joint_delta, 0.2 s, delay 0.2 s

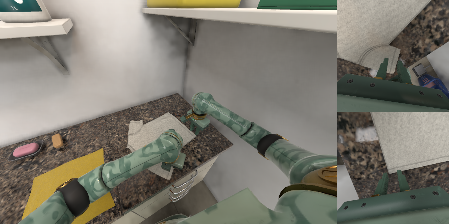R joints 35 42 -32 104 101 -133 -23, 440 -299 460, 1 0 -100, 95 30 1, 26. L joints 50 -4 -77 100 86 -130 96, 319 -108 460, 12 -9 -99, -65 -76 -1, 26. Torso joints 381. Base. Head -20 43. Camera 129 -29 967, 69 -25 -68, -34 -94 0

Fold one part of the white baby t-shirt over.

R482486512487472513471500 L489501498481491513491500 B500500500
